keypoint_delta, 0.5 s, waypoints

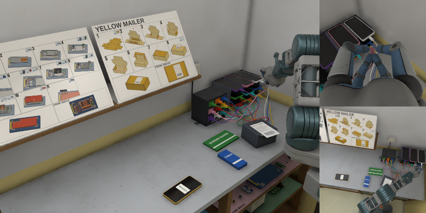R 568 665 1530, 6 57 82, 68 58 -45, 16, tips 0 -26 157, 26 0 157, 0 9 156, -9 0 156. Base. Camera 854, -1 47 88, 100 1 0

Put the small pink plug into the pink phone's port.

R522502502448520475433502497i500500500m500483489r517500489
